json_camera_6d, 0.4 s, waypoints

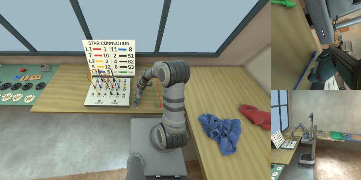R -1 77 722, -42 45 79, -11 83 -54, 14, tips 14 21 90, 14 57 91, 5 37 63. Base. Head 0 57. Camera 664, 0 -54 -84
{"arm": {"position": [-0.001, 0.077, 0.722], "rotation": [0.902, 0.315, 0.297, -0.114, 0.834, -0.539], "gripper": 0.014, "thumb": [0.014, 0.021, 0.090], "index": [0.014, 0.057, 0.091], "middle": [0.005, 0.037, 0.063]}, "base": [0.000, 0.000, 0.000], "head": [-0.002, 0.999]}

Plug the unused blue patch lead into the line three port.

{"arm": {"position": [0.008, 0.071, 0.720], "rotation": [0.861, 0.488, -0.140, -0.481, 0.696, -0.532], "gripper": 0.014, "thumb": [0.014, 0.021, 0.090], "index": [0.014, 0.057, 0.091], "middle": [0.005, 0.037, 0.063]}, "base": [0.000, 0.000, 0.000], "head": [-0.003, 0.999]}
